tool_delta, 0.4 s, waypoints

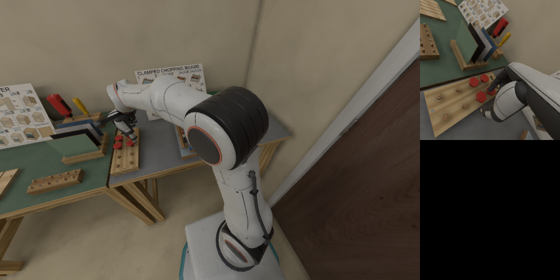R -396 494 487, 1 100 0, -80 0 60, 28, tips 21 32 177, 21 101 178, 9 62 105, -14 57 94, -30 55 85. Base. Head -19 47. Camera 595, 0 73 68, 100 0 0

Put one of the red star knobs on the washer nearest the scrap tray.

R510512514499501499499t500500500i500500500m500500500r500500500l500500499 B500500500
